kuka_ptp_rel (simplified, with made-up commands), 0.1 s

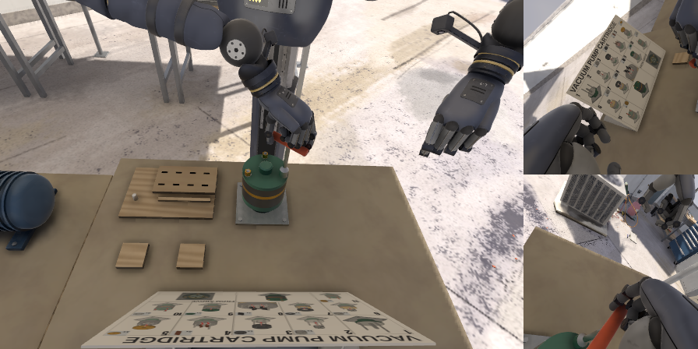R joints 92 15 -103 106 81 -40 12, 406 119 1083, 0 1 -100, 12 99 1, 42, tips 12 8 124, 16 86 126, 7 43 74, -10 40 66, -21 39 59. L joints 40 102 -45 125 93 -44 3, 419 370 1150, 1 0 -100, -91 42 -1, 15, tips 17 -26 106, 17 -68 108, 7 -44 74, -10 -40 66, -21 -39 59. Torso joints 839. Base. Camera 865 143 1490, -65 -11 -75, -23 97 6

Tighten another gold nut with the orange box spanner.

R: PTP_REL {A1 -0.04, A2 0.02, A3 0.03, A4 -0.02, A5 0.02, A6 -0.02, A7 -0.06}
R: GRIP(39.2)
R: SET_thumb({thumb_x -2.9, thumb_y -1.0, thumb_z 0.3})
L: GRIP(15.2)
